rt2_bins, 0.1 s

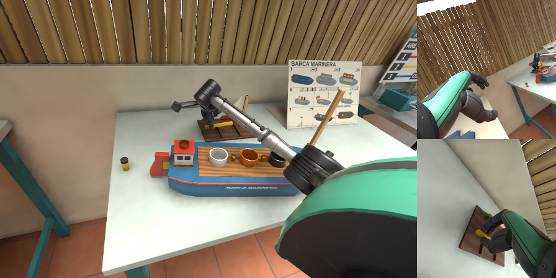R 583 -497 57, -14 -30 -94, 86 -51 4, 5, tips 15 38 123, 23 58 125, 6 58 124, -10 42 56, -22 42 51. L 367 410 344, 31 -59 -74, -65 43 -62, 61, tips 15 -9 124, 23 -84 125, 7 -84 125, -10 -40 66, -21 -39 59. Base. Head -40 32. Camera 138 -58 479, 56 -55 -62, -64 -77 10

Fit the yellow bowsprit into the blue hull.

0 125 123 136 133 124 120 255 128 128 128 128 128 128 128 128 128 128 128 128 128 128 128 128 128 128 128 128 128 94 128 128 128 128 128 128 128 128 128 128 128 128 128 128 128 128 128 128 128 128
